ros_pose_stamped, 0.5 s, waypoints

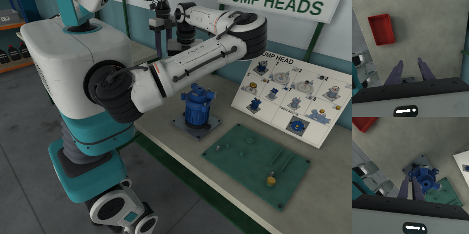R 401 -43 200, 0 0 -100, 78 -62 0, 12. L 488 216 219, 0 0 -100, 99 12 0, 52. Base. Camera -101 -614 625, 49 61 -63, 78 -62 1
right_pose: {position: {x: 0.4008, y: -0.0426, z: 0.2001}, orientation: {x: 0.901, y: 0.434, z: -0.001, w: 0.001}}
right_gripper: {position: 0.0122}
left_pose: {position: {x: 0.4880, y: 0.2161, z: 0.2192}, orientation: {x: 0.664, y: 0.747, z: 0.001, w: 0.002}}
left_gripper: {position: 0.0519}
base: {forward: 0.0000, left: 0.0000, turn_left: 0.000}

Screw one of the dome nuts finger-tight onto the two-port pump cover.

right_pose: {position: {x: 0.4000, y: -0.0407, z: 0.1920}, orientation: {x: 0.901, y: 0.435, z: -0.001, w: 0.001}}
right_gripper: {position: 0.0004}
left_pose: {position: {x: 0.4879, y: 0.2157, z: 0.2193}, orientation: {x: 0.665, y: 0.747, z: 0.000, w: 0.002}}
base: {forward: -0.0001, left: 0.0000, turn_left: 0.000}
